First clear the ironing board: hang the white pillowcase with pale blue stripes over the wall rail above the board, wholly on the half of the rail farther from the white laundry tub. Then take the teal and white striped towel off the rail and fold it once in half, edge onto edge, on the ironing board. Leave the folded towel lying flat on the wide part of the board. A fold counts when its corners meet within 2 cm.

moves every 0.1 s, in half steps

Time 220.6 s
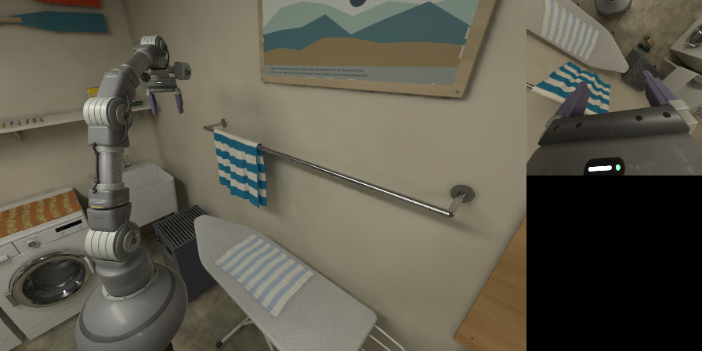C527 R402550488500600500400500504094e389534417

hold
R510514495500502500500
R526534486500504500497
R545562474500508500500
R560582465500510500500
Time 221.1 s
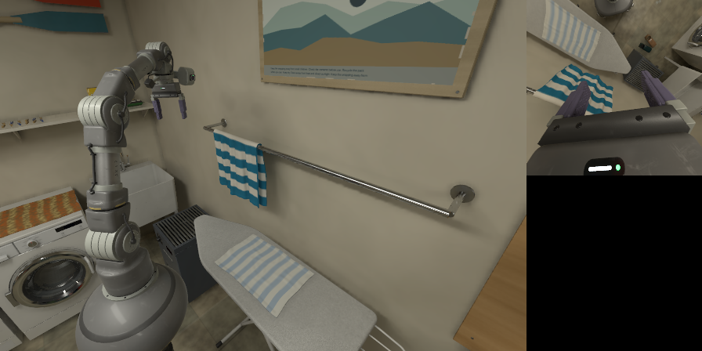C527 R407556486500600500400500507091e389532412

R571596460500512500500
R575602457500514500497
R576604459501514498500
R575604457501514498500
R575604457501512498500
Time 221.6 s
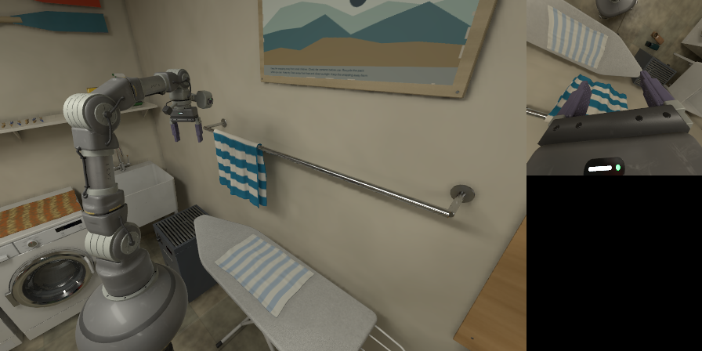C527 R423578477500600500401500516088e389529401

R575604457500512500497
R576604459500512500500
R575604457500514500500
R575604457501514498500
R574604459501514498496
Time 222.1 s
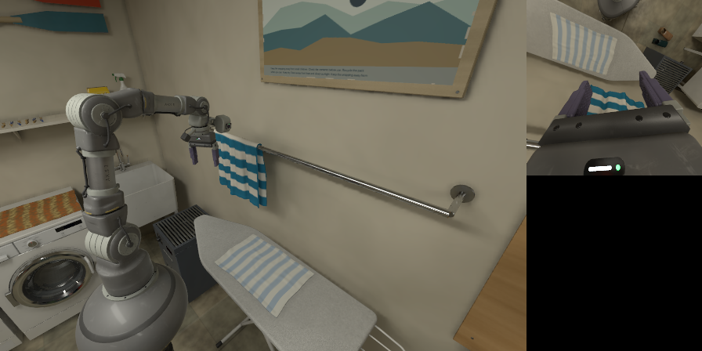C527 R439601468499600500403499526081e391529399

R575604457501514498500
R575604460501514498500
R576604459498512499500
R575604457498512499497
R575604457498512499500
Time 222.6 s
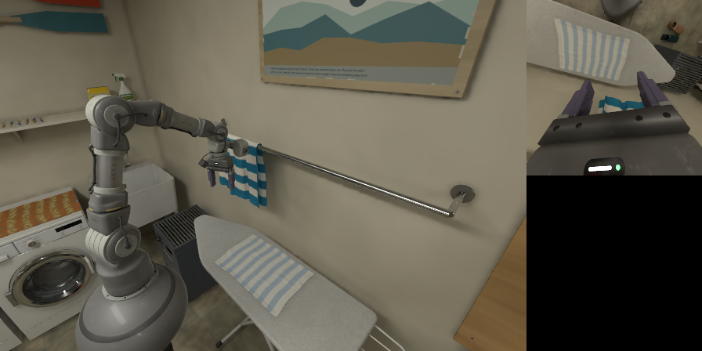C527 R454623460499600499406499535078e398531405

R574604459501514498500
R576604459501514498500
R575604460501514498497
R576604459501514498500
R576604459501514498500
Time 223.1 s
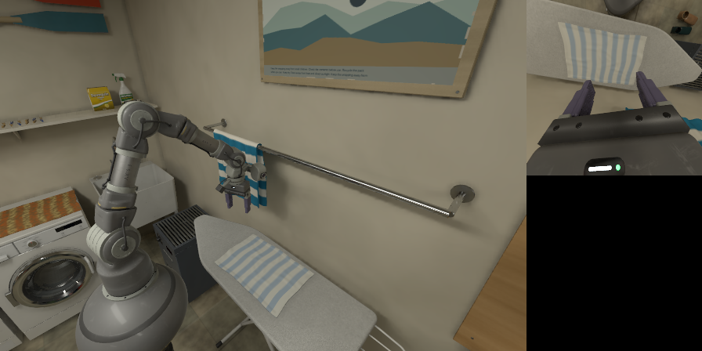C527 R470646451499600500410499544075e410537415

R576604459501512498500
R576604459501512498496
R575604460501512498500
R575604460500514500500
R575604460498514499500
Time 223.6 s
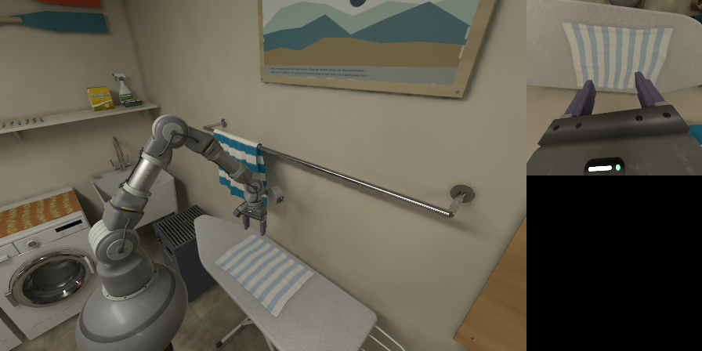C527 R486668442499600500415499553071e427549422

R575606460498514499497
R575606460501512498500
R575606460501512498500
R575606460501512498500
R577606461501514498497
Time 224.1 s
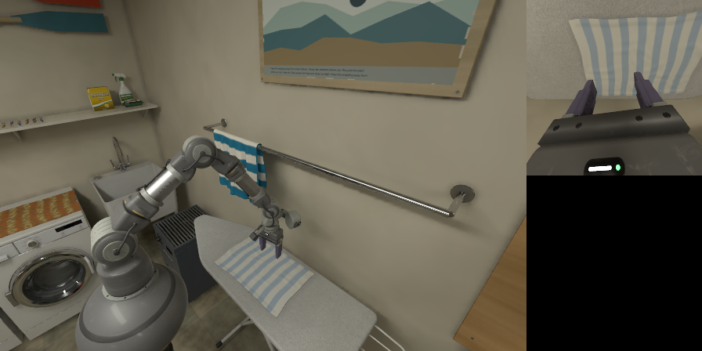C527 R502691433499600499420500560065e446566423

R576604463501514498500
R574602462501514498500
R566592467501512498500
R555576473501508498500
R537550483502506497500
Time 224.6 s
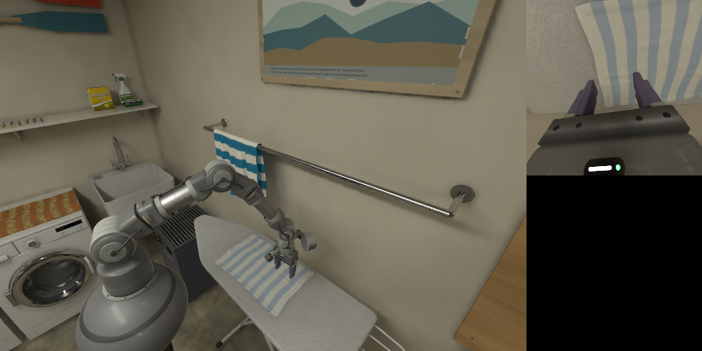C527 R516711425499600499426500567065e460587420

R520526491
hold
hold
R501498503500500500500
hold
hold
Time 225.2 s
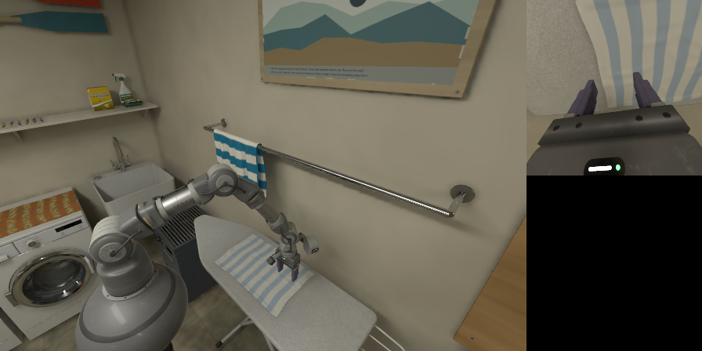C527 R518713425500600500427500568065e462590419

hold
R497524501
R496548502
R496574502
R498582503
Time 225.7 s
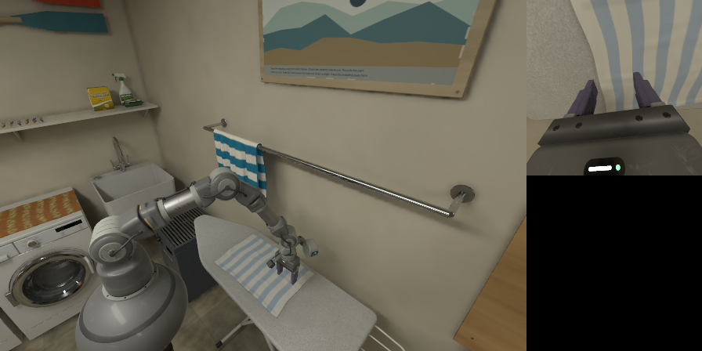C527 R518719425500600500427500568065e464595419

R497578501
R499564502
R499540502
hold
hold
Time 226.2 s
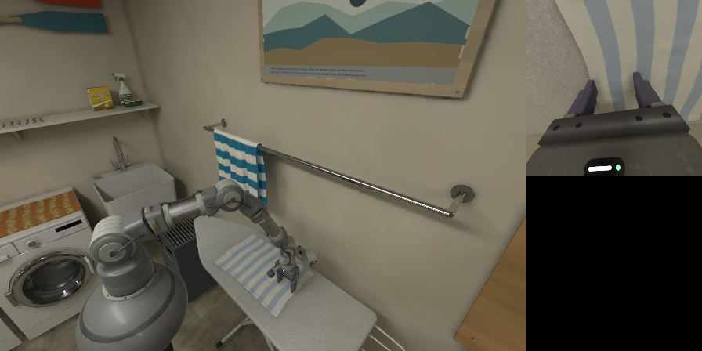C527 R517731425500600500427500568065e466605420

R500500500
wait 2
R500500500
R500504500
R500510500
R500512500
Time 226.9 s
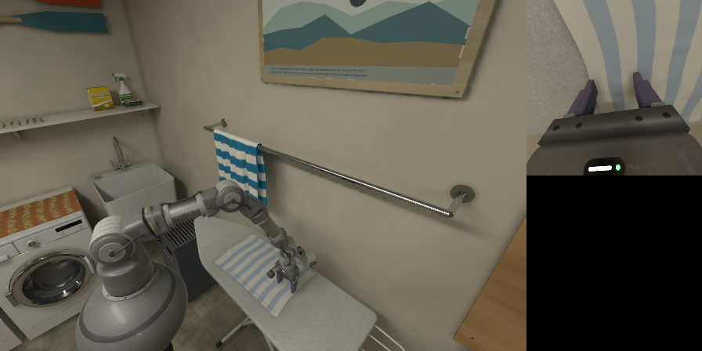C527 R517732426500600500427500568065e466606420

R498514499
R498512499
R498512499
R500512500
R500512500
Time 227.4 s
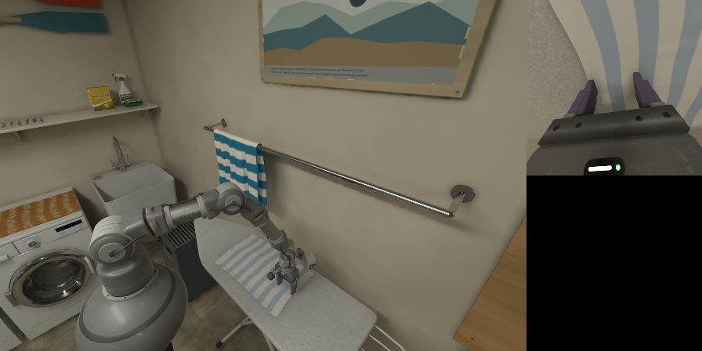C527 R517735425500600500427500568065e467609419

R500512500
R500500500500500500497
hold
hold
R500500500500500500509
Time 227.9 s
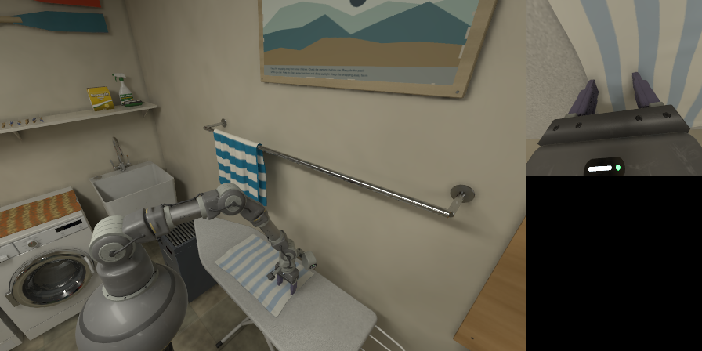C527 R517735425500600500427500568062e467609419

hold
hold
R500502500
hold
R500504500
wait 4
R498502499500500500490
R498502499500500500490
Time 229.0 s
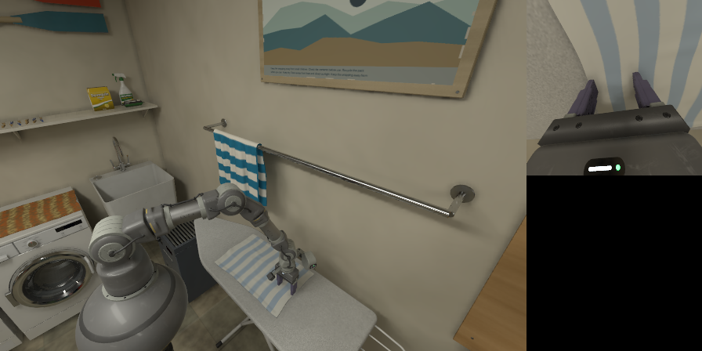C527 R517735425500600500427500568064e467609419

R498502499500500500490
R500502500500500500490
R500502500500500500490
R498502499500500500490
R498502499500500500490
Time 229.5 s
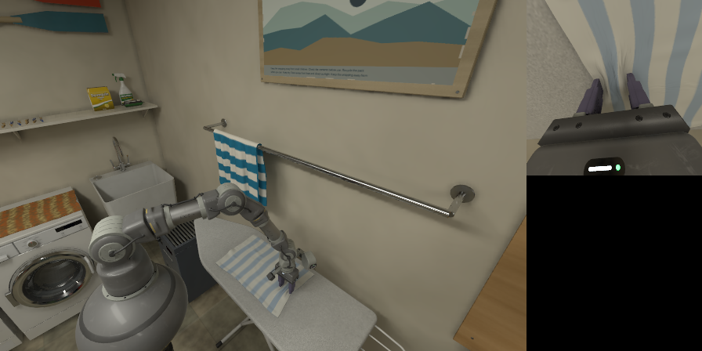C527 R517735425500600500427500568045e467609419

R500502500500500500490
R500502500500500500490
R498502499500500500490
R500502500500500500490
hold
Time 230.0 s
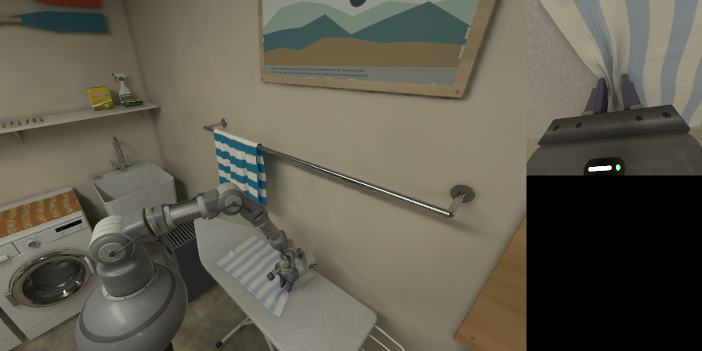C527 R517735425500600500427500568025e467609419

R500502500500500500490
R500502500500500500490
R500502500500500500491
R500502500500500500492
R500502500500500500494
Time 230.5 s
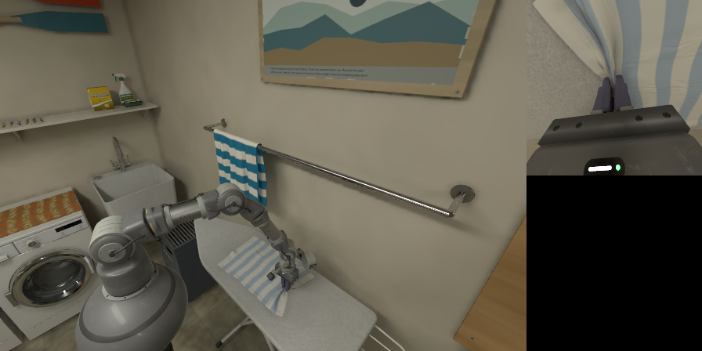C527 R517735425500600500427500568008e467609419

R500502500500500500495
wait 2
R500500500
R500494500e500494500
R500482500e500482500
R500468500e500468500
R498454499e500454500
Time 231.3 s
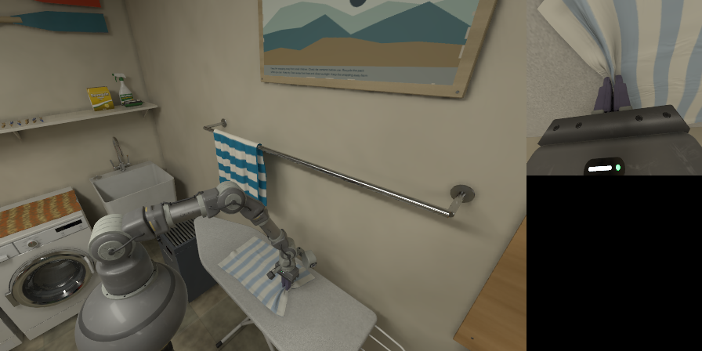C527 R517733426500600500427500568008e467607419

R498442499e500442500
R500434500e499436502
R501434498e499436502
R501436498e499438502
R500442500e500442500
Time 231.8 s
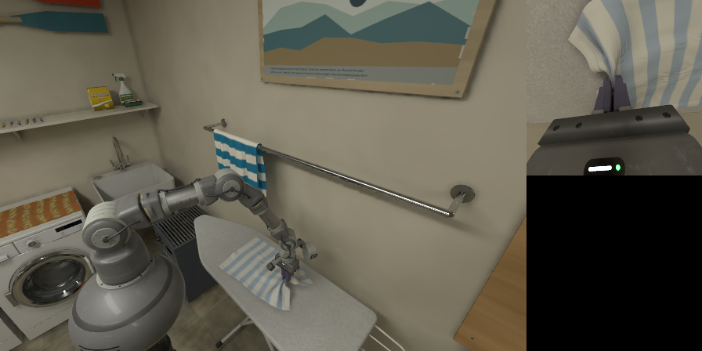C527 R517720425500600500427500568008e466594419

R500440500e500440500
R500440500e500442500
R500444500e500444500
R500446500e500446500
R500442500e500442500
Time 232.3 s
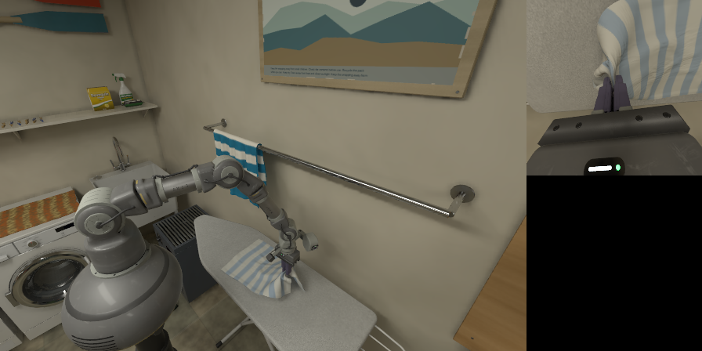C527 R517708425500600500427500568008e466582419

R500440500e500440500
R498440499e500442500
R498448499e499448502
R500448500e499448502
R500446500e499446502
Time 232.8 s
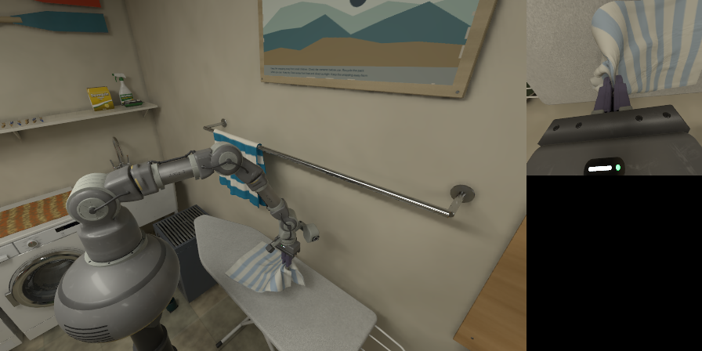C527 R517696425500600500427500568008e466570419

R500442500e500444500
R498446499e500446500
R500446500e500446500
R500450500e500450500
R500456500e500456500
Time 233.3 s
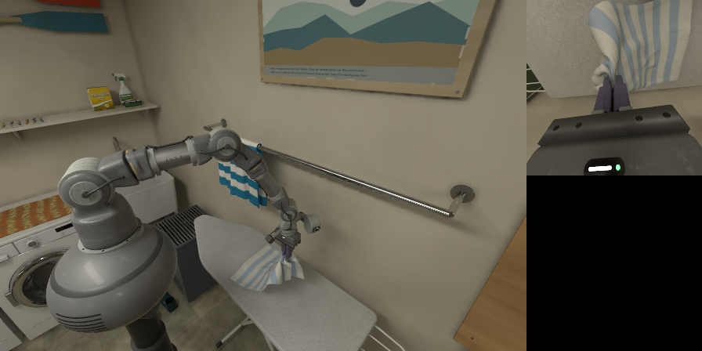C527 R517685426500600500427500568008e466559419

R498468499e502468501
R498480499
hold
hold
R500498500
